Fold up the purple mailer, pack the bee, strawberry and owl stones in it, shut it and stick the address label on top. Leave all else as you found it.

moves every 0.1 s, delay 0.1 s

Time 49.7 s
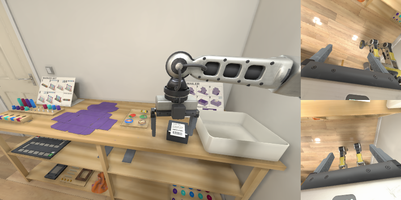C523 R518560316500600500600500503110e586512293 L370549274500600500600500503110e388497204 E498523

hold
R500498500 L500498500
R500493500e500493500 L500493500e500493500
R500485500e500484500 L500485500e500484500
R500478500e500479500 L500479500e500479500
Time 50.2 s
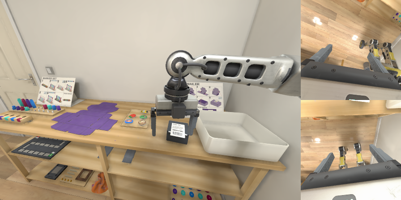C523 R518560316500600500600500503110e586513293 L370548274500600500600500503110e388498204 E498523

R500474500e499477500 L500474500e500478500
R500475500e499477500 L500474500e500478500
R500477500e500477500 L500477500e500478500
R500478500e500478500 L500478500e500478500
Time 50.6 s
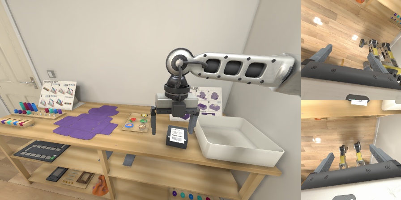C523 R518558316500600500600500503110e586511293 L370547274500600500600500503110e388497204 E498523

R500478500e500478500 L500479500e500478500
R500479500e500479500 L500479500e500478500
R500480500e500479500 L500479500e500478500
R500479500e500479500 L500478500e500478500
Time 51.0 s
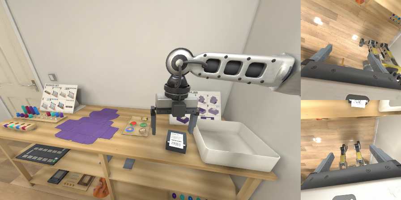C523 R518558316500600500600500503110e586512293 L370547274500600500600500503110e388498204 E498523

R500479500e500479500 L500479500e500479500
R500483500e500480500 L500483500e500480500
R500489500e501485501 L500490500e499484499
R500496500
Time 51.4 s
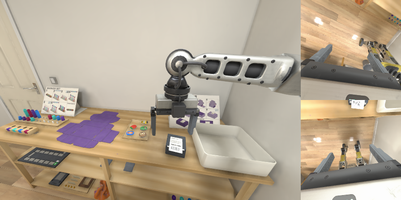C523 R518559316500600500600500503110e586512293 L370548274500600500600500503110e388498204 E498523

hold
hold
hold
hold
E500506
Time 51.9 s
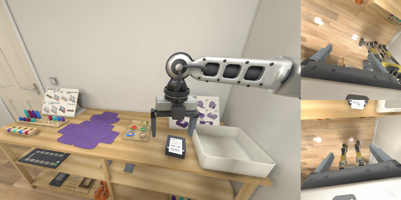C523 R518560316500600500600500503110e586512293 L370549274500600500600500503110e388497204 E498523

E502527
E504557
E505582
E506590
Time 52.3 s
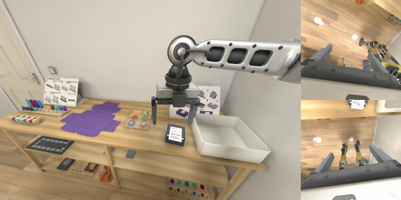C531 R519557316500600500600500502110e586509293 L371546276500600500600500502110e388494206 E499531

E505575
hold
hold
hold
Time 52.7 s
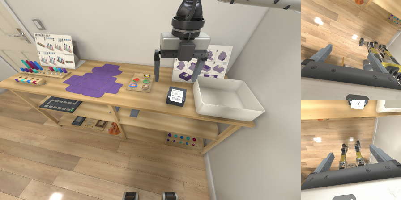C548 R520551319500600500600500500110e588503294 L372540281500600500600500500110e387488210 E500548

hold
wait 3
B500500501
B502500505
B504500511
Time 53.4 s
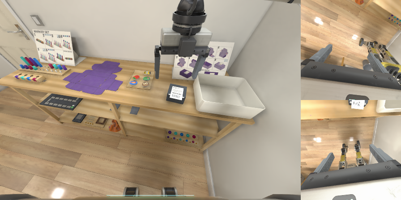C549 R520550319500600500600500500110e588502294 L372539281500600500600500500110e387487211 E500549

B507500519
B509500526
B511500533
R499500500 L499500499 B513501539
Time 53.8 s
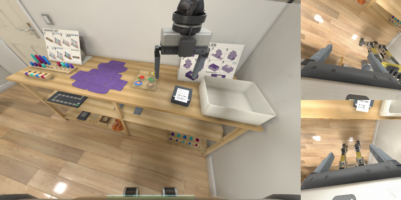C549 R520550319500600500600500500110e589502292 L372539281500600500600500500110e387487211 E500549

B515501545
B517501551
B519501556
B521501561
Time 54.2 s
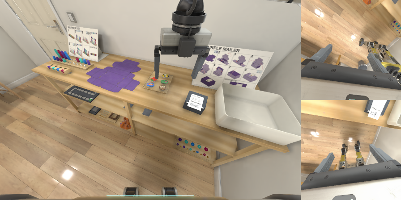C549 R520550319500600500600500500110e589502291 L372539281500600500600500500110e387487212 E500549

L500500500 B523501566
R499500501 B524501571
B525502575
B527502577
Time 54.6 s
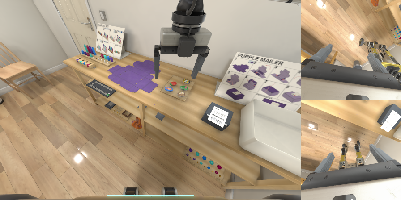C549 R520550319500600500600500500110e589502290 L372539281500600500600500500110e387487212 E500549

B528502580
L500500500 B528502582
B528502584
L499500499 B529502585
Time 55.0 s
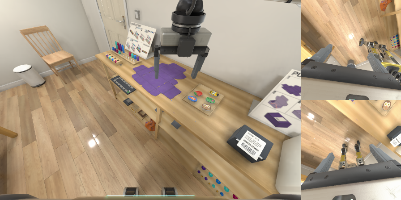C549 R520550319500600500600500500110e589502290 L372539281500600500600500500110e387487212 E500549

B529503585
B529503585
B528502584
B528502583
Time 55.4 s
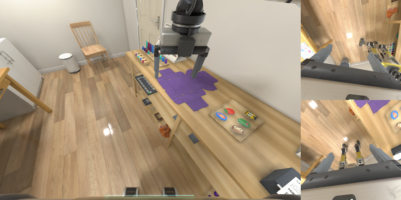C549 R520550319500600500600500500110e590502290 L372539281500600500600500500110e387487212 E500549

B527502580
B527502578
B526502575
B525502572
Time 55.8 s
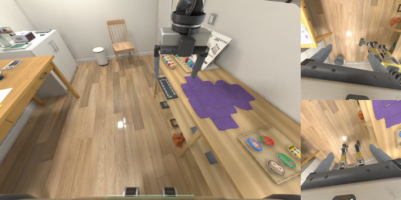C549 R520550319500600500600500500110e589502290 L372539281500600500600500500110e387487212 E500549

B523501568
B521501563
B519501558
L500500500 B518501552
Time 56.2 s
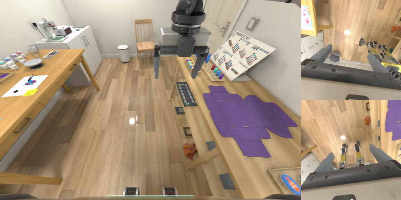C549 R520550319500600500600500500110e589502291 L372539281500600500600500500110e387487212 E500549

B516501547
R501500500 L501500501 B514500541
B512500535
B509500528
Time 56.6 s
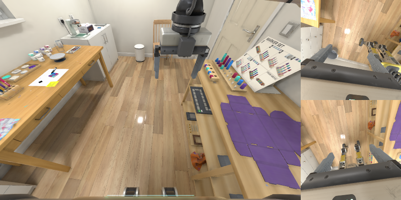C549 R520550319500600500600500500110e588502292 L372539281500600500600500500110e387487211 E500549

B507500521
R500500499 L500500500 B505500514
R501500499 B503500507
B504500498
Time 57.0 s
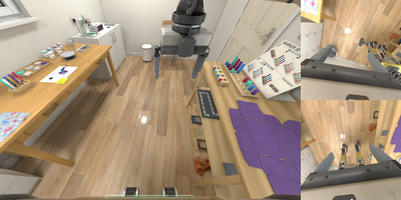C549 R520550319500600500600500500110e588502294 L372539281500600500600500500110e387487211 E500549

L500500500 B512500487
B525500475
R501501503 L501501504 B538499464
B548498454
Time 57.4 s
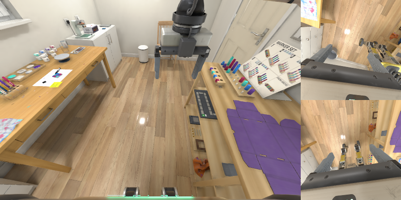C548 R520550319500600500600500500110e587502294 L372539281500600500600500500110e387487208 E500549

L501500503 B556497446
B561497440
B564496437
B565496436
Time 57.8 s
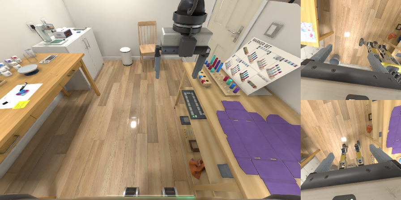C549 R520550319500600500600500500110e586502293 L372539282500600500600500500110e387487205 E500549

B563496439
B558497444
B550498450
B541498459
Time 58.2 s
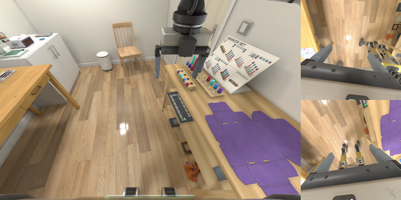C549 R520550319500600500600500500110e588502294 L372539282500600500600500500110e387487211 E500549

B530499470
B518499482
L499500497
R499499498 L499500496
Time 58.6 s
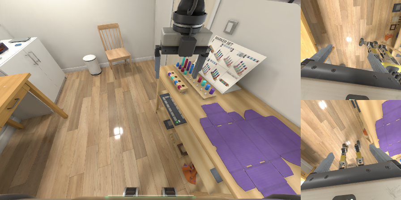C549 R520551319500600499600500500110e588502293 L372539281500600500600500500110e387487210 E500549

B500501500
B503501497
B505500496
B505500495
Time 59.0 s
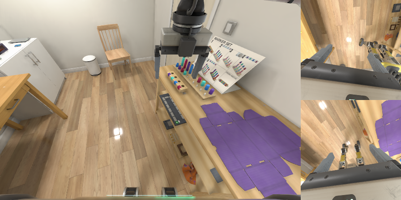C549 R520550319500600500600500500110e588502294 L372539281500600500600500500110e387487210 E500549

B506500494
B507500493
B508500493
B508500492
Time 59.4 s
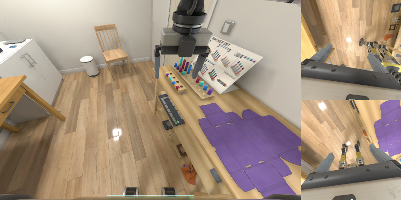C548 R520550319500600500600500500110e588502294 L372539281500600500600500500110e387487211 E500549

B509500491
B509500491
B510500491
B510500490
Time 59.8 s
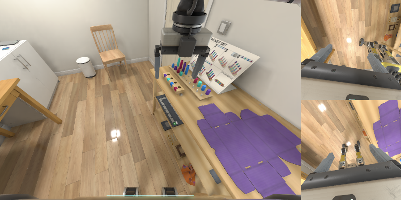C549 R520550319500600500600500500110e587502294 L372539281500600500600500500110e387487210 E500549

B511500489
B511500489
B511500490
B511499490
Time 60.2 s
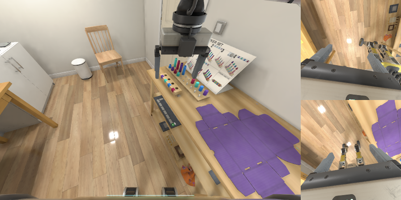C549 R520550319500600500600500500110e587502294 L372539281500600500600500500110e387487210 E500549

B510499490
B510500490
B510500490
B510500490
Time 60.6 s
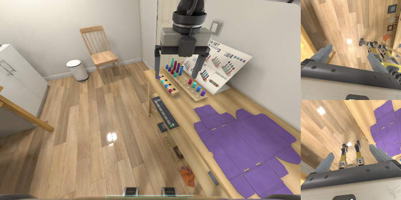C549 R520550319500600500600500500110e587502294 L372539281500600500600500500110e387487210 E500549

B509500491
B509500492
B508500492
B507500493
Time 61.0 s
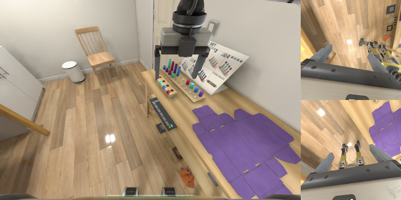C549 R520550319500600500600500500110e587502294 L372539281500600500600500500110e387487210 E500549

B506500494
B505500495
B504500495
B503500496
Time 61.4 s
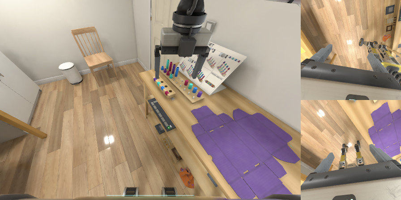C549 R520550319500600500600500500110e588502294 L372539281500600500600500500110e387487210 E500549

B503500498
hold
hold
B500500499
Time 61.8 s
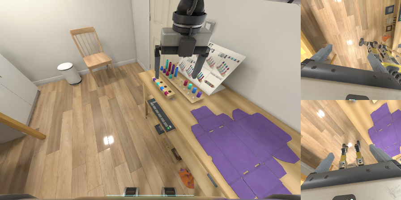C549 R520550319500600500600500500110e588502294 L372539281500600500600500500110e387487211 E500549

B501500498
B503500497
B504500497
B504500496
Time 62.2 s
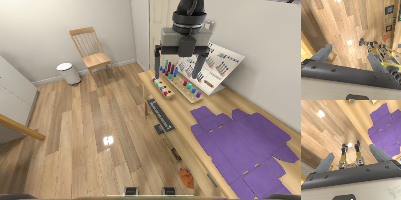C549 R520550319500600500600500500110e588502294 L372539281500600500600500500110e387487210 E500549

B505500495
B505500495
B505500495
B505500495
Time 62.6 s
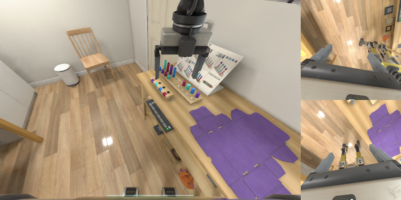C549 R520550319500600500600500500110e588502294 L372539281500600500600500500110e387487210 E500549

B505500495
B504500496
B503500497
B503500498
